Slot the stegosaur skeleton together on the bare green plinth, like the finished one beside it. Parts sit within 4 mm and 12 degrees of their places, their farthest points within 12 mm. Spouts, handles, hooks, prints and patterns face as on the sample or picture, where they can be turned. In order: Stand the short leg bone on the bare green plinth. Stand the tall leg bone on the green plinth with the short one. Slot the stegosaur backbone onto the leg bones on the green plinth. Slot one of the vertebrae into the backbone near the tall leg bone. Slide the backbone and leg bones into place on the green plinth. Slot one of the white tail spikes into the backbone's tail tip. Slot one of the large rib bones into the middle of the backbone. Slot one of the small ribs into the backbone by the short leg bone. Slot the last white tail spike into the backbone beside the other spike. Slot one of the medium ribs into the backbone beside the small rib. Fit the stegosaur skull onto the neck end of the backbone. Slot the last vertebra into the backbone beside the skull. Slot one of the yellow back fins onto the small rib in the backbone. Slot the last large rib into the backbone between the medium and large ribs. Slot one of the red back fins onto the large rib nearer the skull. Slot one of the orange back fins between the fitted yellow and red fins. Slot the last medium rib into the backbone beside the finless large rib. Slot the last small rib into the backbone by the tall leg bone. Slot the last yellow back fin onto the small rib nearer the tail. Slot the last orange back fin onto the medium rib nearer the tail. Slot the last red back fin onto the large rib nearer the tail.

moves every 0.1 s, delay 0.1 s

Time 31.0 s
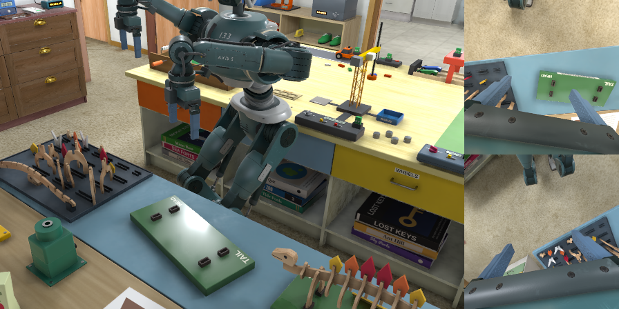C529 R414612630499600500556500417110e402571703 L469632521500600500555500416110e543589534

hold
R499498503500501500500
R496495507500504500500
R492494514500508500500
R488496521500512500500
R484499528500515500500
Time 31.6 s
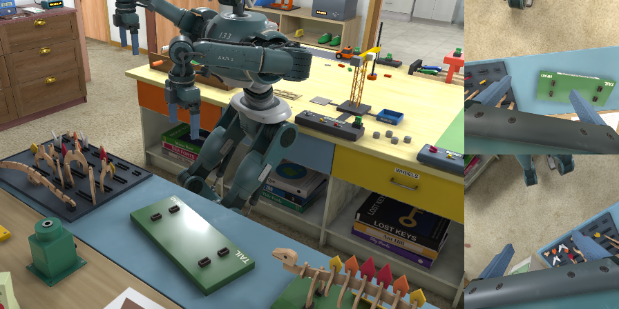C529 R412610634499600500549500413110e402571706 L469632521500600500555500416110e543589534

R481501533500518500500
R480503535500519500500e502507535
R480504536501520500500e504507535
R480504535501520500500e505509533
R480504535500519500500
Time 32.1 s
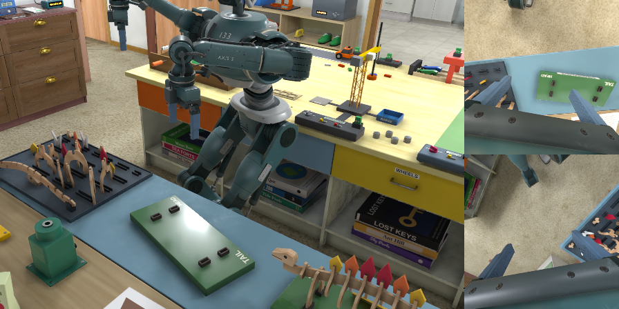C529 R402611652499600500518500402110e403574723 L469632521500600500555500416110e543589534

R480505535500519500500
R481505536501519500500
R480505535501519500500
R480505535500519500500
R480505535500520500500e509514525
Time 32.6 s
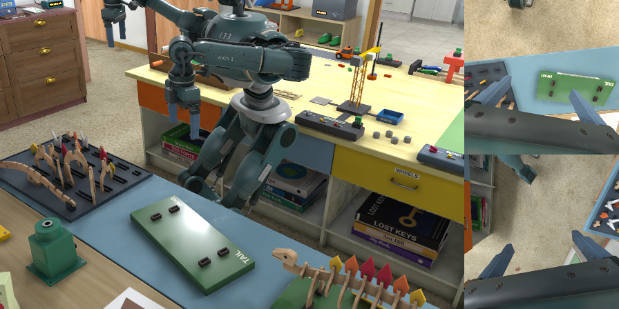C529 R392614670500600500483500401110e406582739 L469632521500600500555500416110e543589534

R480505535501520500500e510512523
R480504535501519500500e510512521
R480505535500519500500
R480505535500519500500
R480505535501519500500
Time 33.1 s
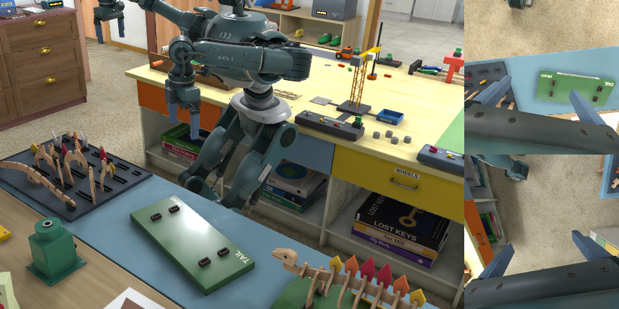C529 R383616687500600500452500412110e411589751 L469632521500600500555500416110e543589534

R481505535501519500500
R481506534501519500500
R483505531501517500500
R486505525500514501500
R489504519500511501500
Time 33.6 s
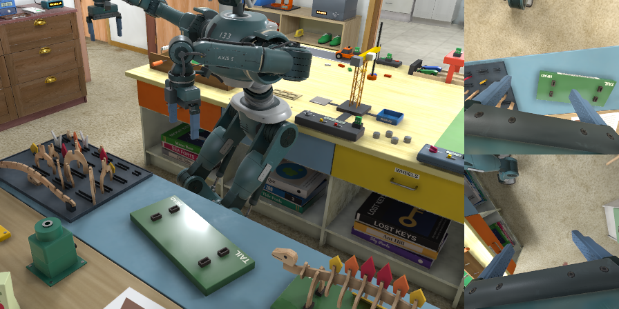C529 R372619706501600500424500435110e416596758 L469632521500600500555500416110e543589534

R492504514501508500500
R495503508501504500500
hold
hold
hold
B503499501
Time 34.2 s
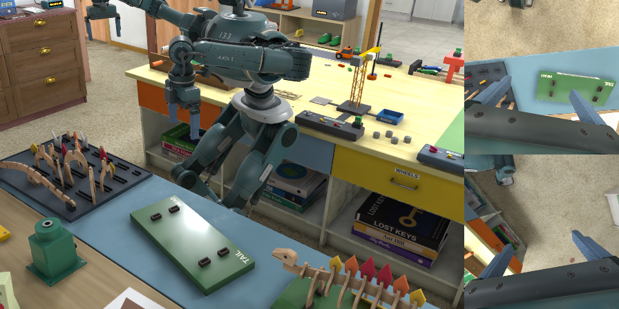C529 R369621712500600500418500443110e417598760 L469632521500600500555500417110e543589534

B512497504
B524494507
B536491510
B547489513
B555487516
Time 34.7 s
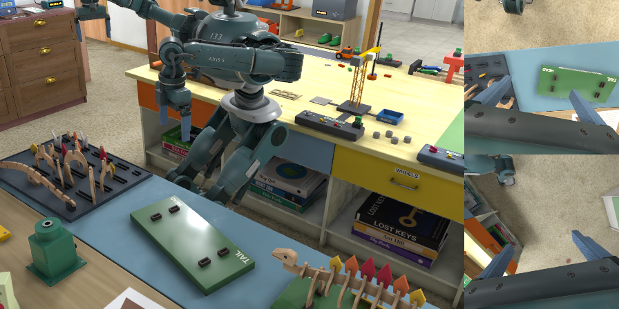C529 R360620706500600500419500441110e407598755 L463632517499600500556500417110e536589532

B561486518
B564485520
B565485520
B563485519
B559486517
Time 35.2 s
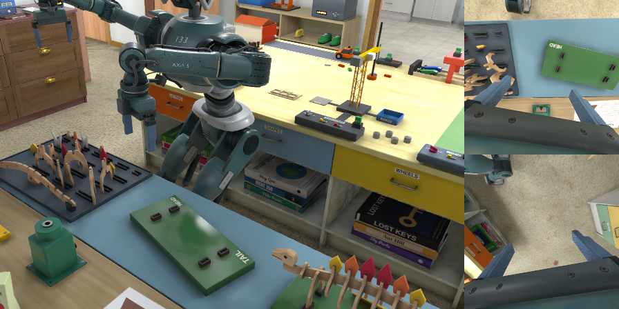C529 R324621681500600500424500435110e371598736 L440632500500600500562500422110e515589522

B553487516
B544490513
B534492510
B522495507
B510497504
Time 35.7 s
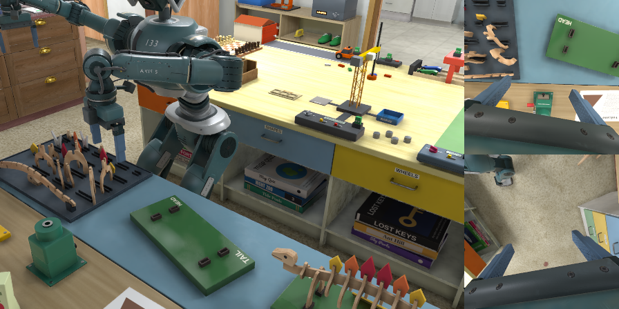C529 R300621663500600501427500432110e342598718 L425632488500600500566500425110e497589512

hold
hold
hold
hold
hold
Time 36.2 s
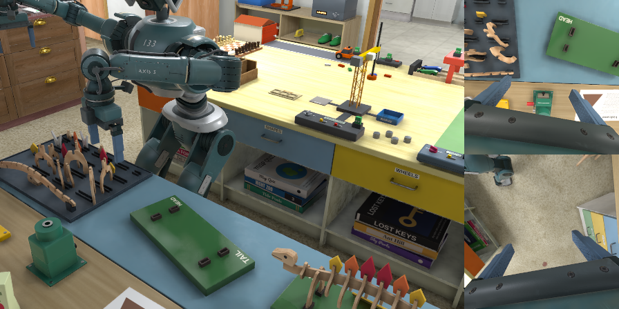C529 R299620662500600500427500431110e339598717 L425632488500600500566500425110e496589512

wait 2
L498500499499501500500
L494500498497503501500
L488499497494506503500
L483498495491509504500
L477497494488512505500
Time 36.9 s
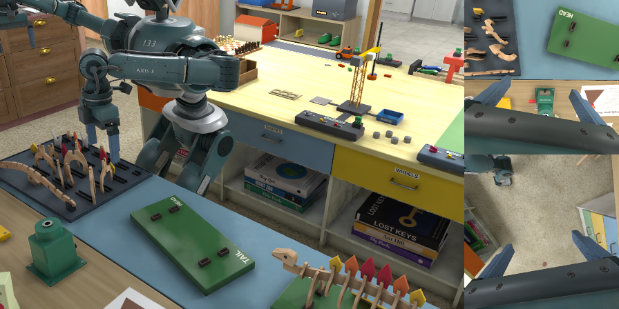C529 R299620662500600500427500431110e339598717 L422632487498600495563498423110e495589511

L472495493486515506500
L466493494483518508500
L461490494481520509500
L457487495478522509500
L454483497476523510500
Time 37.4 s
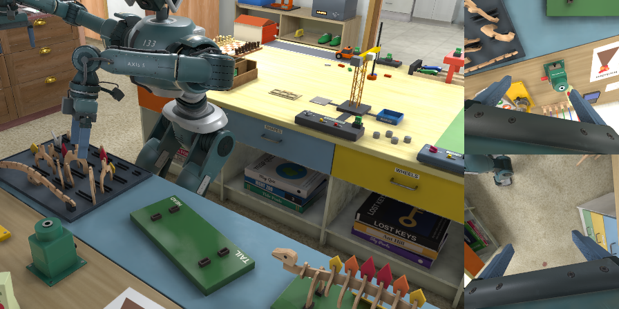C529 R299620662500600500427500431110e339598717 L407629484481594472540481410110e491588511

L453480499475524511500e492505497
L452477501474525511500
L453476504473525511500
L455474509472525512500
L458473513471525512500
